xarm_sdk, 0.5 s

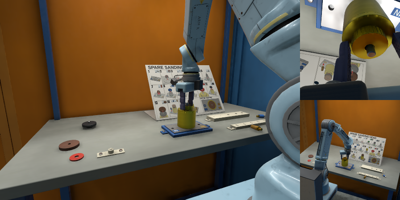R 482 -75 102, 0 0 -100, -50 87 0, 53. Camera -29 265 229, 93 -31 -18, -32 -95 -1
arm.set_servo_cartesian([482.0, -75.3, 101.9, 180.0, -0.1, -150.0])
arm.set_gripper_position(629)

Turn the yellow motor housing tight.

arm.set_servo_cartesian([494.7, -51.6, 102.0, 179.9, -0.4, -85.3])
